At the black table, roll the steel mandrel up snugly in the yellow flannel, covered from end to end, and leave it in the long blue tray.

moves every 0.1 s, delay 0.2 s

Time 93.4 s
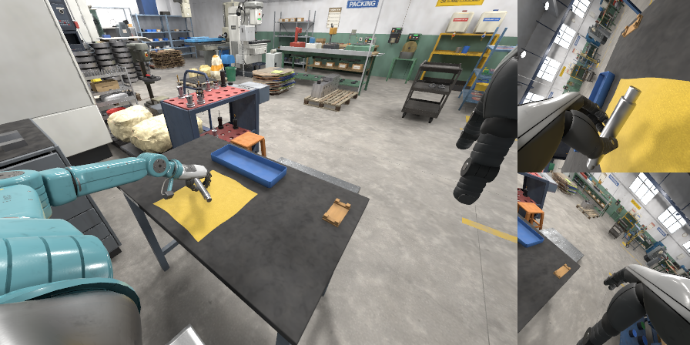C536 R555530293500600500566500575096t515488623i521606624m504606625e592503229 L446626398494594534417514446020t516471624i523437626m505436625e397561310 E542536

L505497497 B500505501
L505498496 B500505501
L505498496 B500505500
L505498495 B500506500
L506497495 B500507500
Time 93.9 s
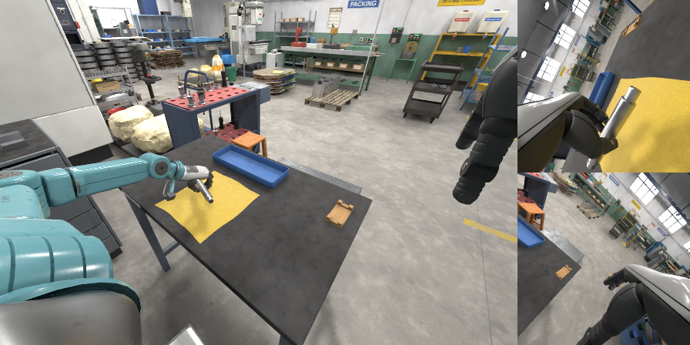C536 R555530293500600500566500575096t515488623i521606624m504606625e592503229 L448626397494594534417514446020t516471624i523437626m505436625e396561310 E542536

L505497495e499497500 B500507500
L506498494 B500507500
L507497494 B500508501
L508498494 B500508501
L507498494 B500508500
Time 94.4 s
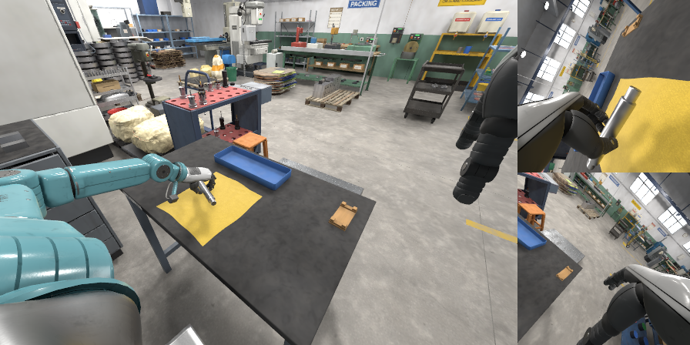C536 R555530293500600500566500575096t515488623i521606624m504606625e592503229 L451626394494594534417514446020t516471624i523437626m505436625e396560309 E542536

L508498493 B500509500
L509497493 B500509500
L508498493 B500510500
L508497493 B500510501
L509497492 B500511501
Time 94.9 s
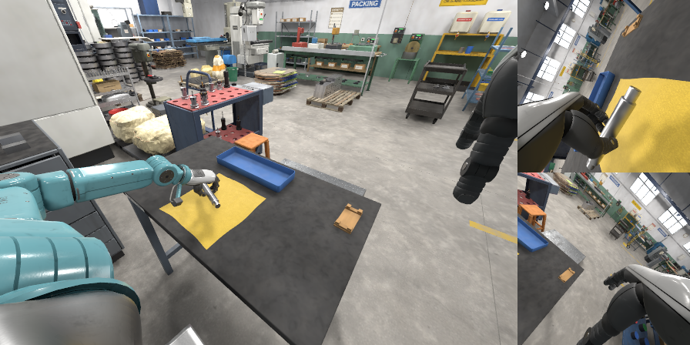C536 R555530293500600500566500575096t515488623i521606624m504606625e592503229 L455626391494594534417514446020t516471624i523437626m505436625e395562309 E542536

L510498491e500502499 B500511500
L510498491 B500511500
L510498492 B500511501
L510498491 B500512501
L510497491 B500512500
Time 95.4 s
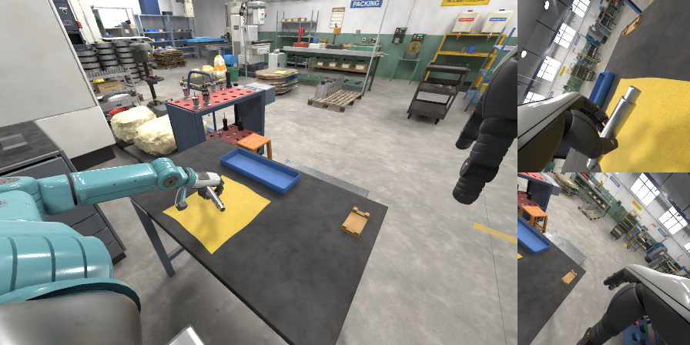C536 R555530293500600500566500575096t515488623i521606624m504606625e592503229 L460626387494594534417514446020t516471624i523437626m505436625e395563308 E542536

L511498491 B500512500
L512497491 B500513501
L511498490 B500513501
L511498490500501500500e501502500 B500514500
L511498489e501501501 B500514500
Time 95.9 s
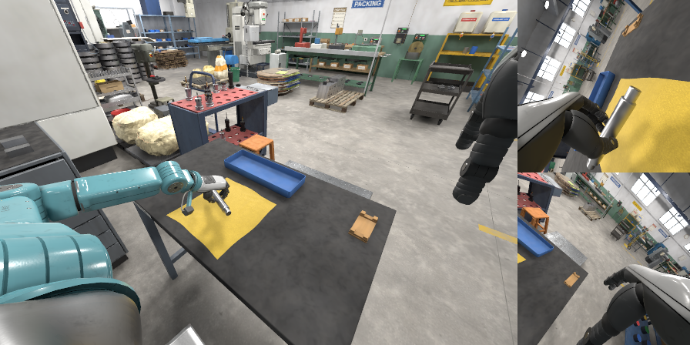C536 R555530293500600500566500575096t515488623i521606624m504606625e592504229 L465626382494594534417515446020t516471624i523437626m505436625e396567307 E542536

L513496490e502503501 B500514501
L512498489e502505500 B500514501
L513498489 B500514501
L513499489 B500515500
L513497490 B500515500
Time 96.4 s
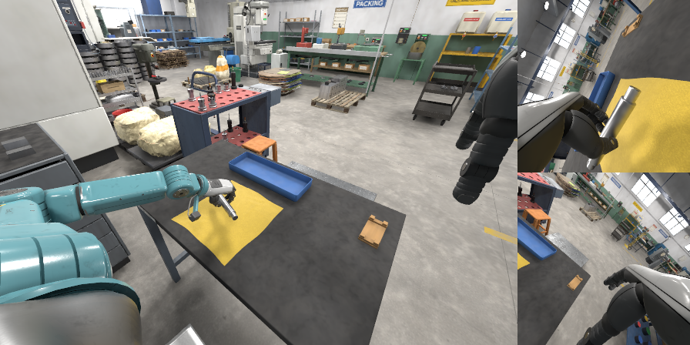C536 R555530293500600500566500575096t515488623i521606624m504606625e592504229 L471626377494594534417514446020t516471624i523437626m505436625e397569307 E542536

L513497489 B500515501
L513498488 B500516501
L513498488 B500516501
L513498489 B500516501
L514498488 B500516501
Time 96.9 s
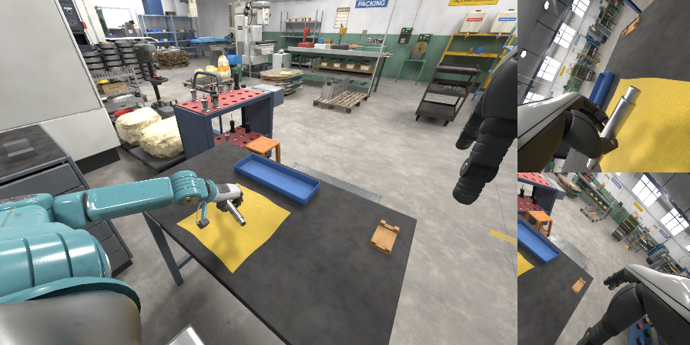C536 R555530293500600500566500575096t515488623i521606624m504606625e592504229 L478626372494594534417514446020t516471624i523437626m505436625e398573307 E542536

L514498487 B500516500
L514498487e505506502 B500516500
L514497488e506506503 B500517501
L514497488e506508502 B500517501
L514498488t504473489e507510501 B500517501
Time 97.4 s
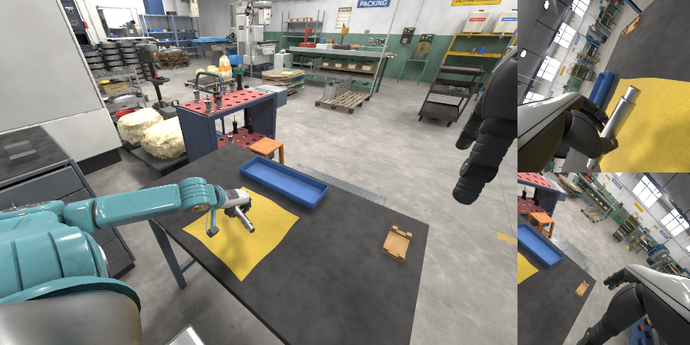C536 R555530293500600500566500575096t515488623i521606624m504606625e592504229 L485626366494594534417514446020t516471624i523437626m505436625e401577308 E542536

L514498487e507510501 B500517500
L515497487e508510502 B500517500
L515498487500501500500t504472489i497522491 B500517501
L515497488 B500518501
L514498487 B500518501
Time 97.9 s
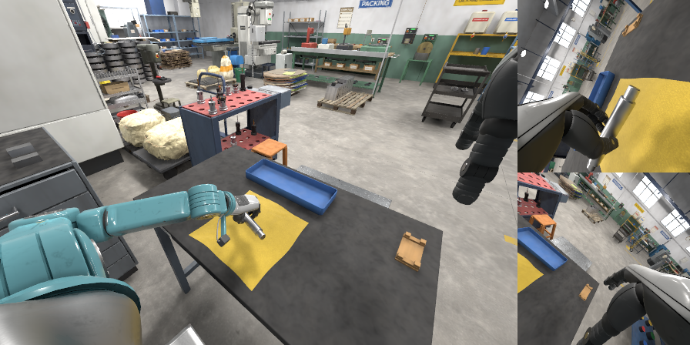C536 R555530293500600500566500575096t515488623i521606624m504606625e592503229 L493626359494594534417514447020t517471624i523437626m505436625e406583308 E542536

L514498487 B500518501
L515498487 B500517501
L515498487t501472489 B500517500
L515498487 B500518500
L515497486 B500518501
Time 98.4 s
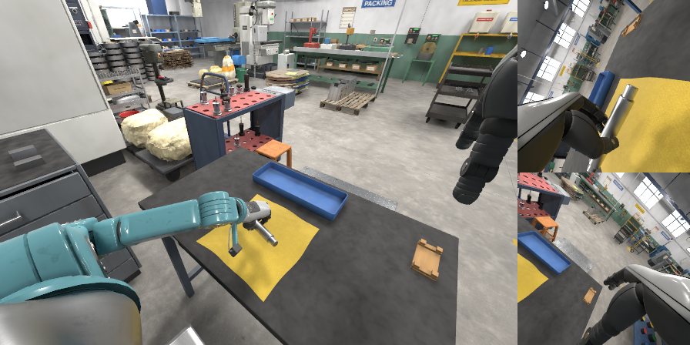C536 R555530293500600500566500575096t515488623i521606624m504606625e592503229 L500627353494594534416514447020t518471624i522437626m505437625e412590308 E542536

L515497487 B500518501
L515498487 B500518501
L515498487 B500518501
L514498487 B500517501
L514497487500501499500 B500517501
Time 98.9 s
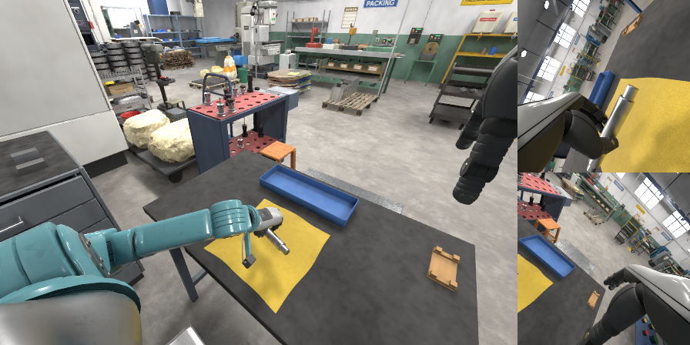C536 R555530293500600500566500575096t515488623i521606624m504606625e592503229 L508627347494594534416514447020t518471624i522437626m505437625e419597307 E542536

L515497486 B500518500
L515498487 B500518500
L514498487 B500518501
L514497487 B500517501
L514498487t500472489 B500517501
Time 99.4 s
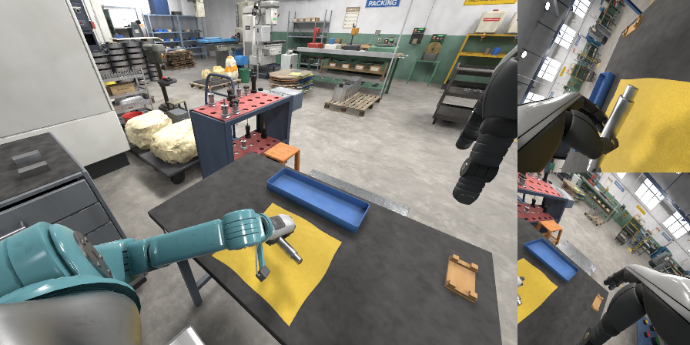C536 R555530293500600500566500575096t515488623i521606624m504606625e592503229 L515626340495594534416515448020t517471624i522437626m505437625e427603306 E542536

L515498487 B500517501
L514498487 B500517501
L514497487 B500517500
L514498487 B500517500
L514498488e516505499 B500517501
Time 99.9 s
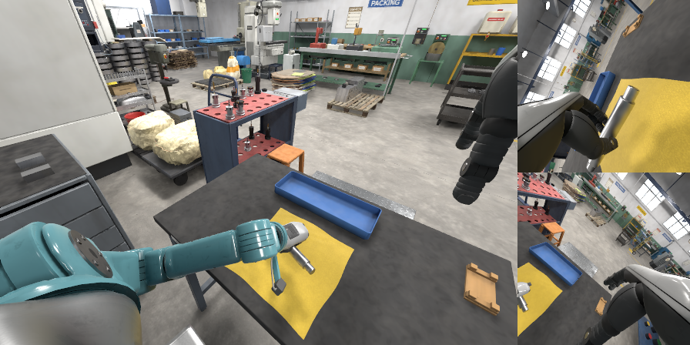C536 R555530293500600500566500575096t515488623i521606624m504606625e592503229 L523626334495594534416515448020t516471624i522437626m505436625e436608304 E542536

L514498488 B500517501
L513498487 B500517501
L513497487 B500516501
L513498488 B500516501
L514498488 B500516500
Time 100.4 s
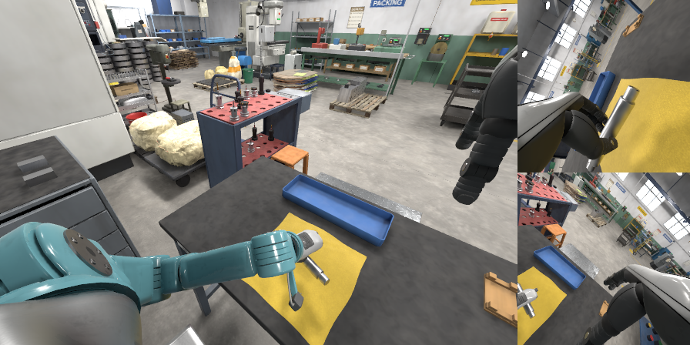C536 R555530293500600500566500575096t515488623i521606624m504606625e592503229 L530626327495594534416515448020t516471624i522437626m505436625e444611302 E542536

L513498488 B500516500
L512497488500501500500 B500515501
L512498489 B500515501
L512498489 B501515501
L513497489 B501515500
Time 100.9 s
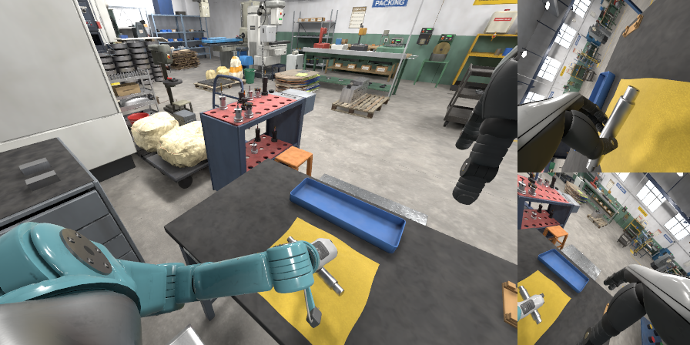C536 R555530293500600500566500575096t515488623i521606624m504606625e592503229 L537626322495594534416515448020t516471624i522437626m505436625e452613299 E542536

L512497489 B500514500
L511498489 B499514501
L511498489 B500514501
L511498490 B500514500
L511498490 B500513500
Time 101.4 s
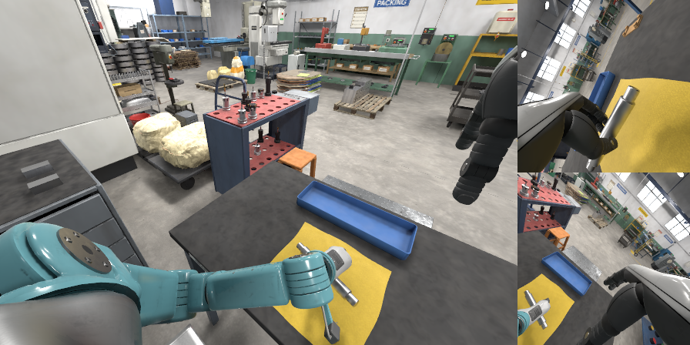C536 R555530293500600500566500575096t515488623i521606624m504606625e592504229 L543626317495594534416515448020t516471624i522437626m505436625e459614296 E542536

L511498489 B500513501
L510497490 B500513501
L510498491 B500512500
L510498491 B500512500
L510497490 B500512501
